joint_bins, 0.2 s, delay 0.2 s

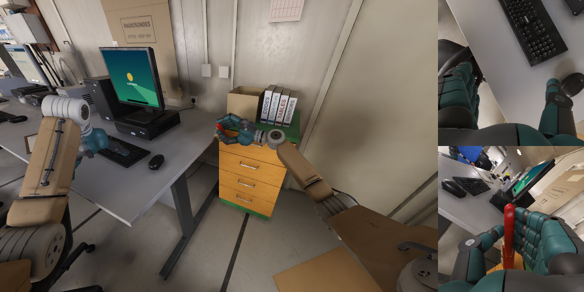R joints 33 40 80 103 -41 -15, 771 -282 175, 77 63 -5, 47 -53 71, 16, tips 0 -26 180, 43 16 183, 14 16 183, -14 16 183, -43 16 183. L joints 62 18 78 5 -109 114, 751 272 141, 42 19 -89, 30 -95 -7, 156, tips 0 97 180, 43 -93 183, 14 -93 183, -14 -93 183, -43 -93 183. Torso joints 338. Head -20 33. Camera 139 -32 515, 78 -29 -55, -34 -94 0

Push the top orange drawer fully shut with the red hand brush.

127 128 131 125 129 131 2 128 128 128 128 128 128 128 128 128 128 128 128 128 128 128 128 128 128 128 128 128 255 128 128 128 128 128 128 128 128 128 128 128 128 128 128 128 128 128 128
